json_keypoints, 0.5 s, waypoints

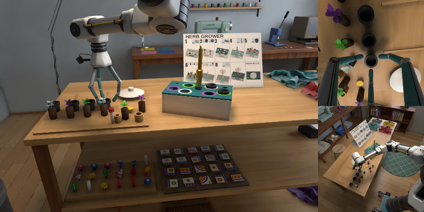R 592 -166 51, 0 0 -100, 81 -59 0, 55, tips 0 -35 200, 30 17 199, -29 17 199. Base. Camera -301 -303 408, 91 -9 -41, -11 -99 -2
{"arm": {"points": [591.9, -166.3, 170.9, 561.6, -144.2, 50.8, 622.8, -188.5, 51.0], "thumb": [0.0, -34.5, 199.9], "index": [29.6, 17.1, 199.2], "middle": [-29.2, 16.8, 199.2]}, "base": [0.0, 0.0, 0.000]}

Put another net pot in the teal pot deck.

{"arm": {"points": [591.7, -166.3, 168.9, 564.2, -146.1, 48.8, 620.2, -186.6, 49.1], "thumb": [0.0, -28.6, 198.9], "index": [25.6, 15.1, 199.2], "middle": [-25.2, 14.8, 199.2]}, "base": [0.0, 0.2, 0.000]}
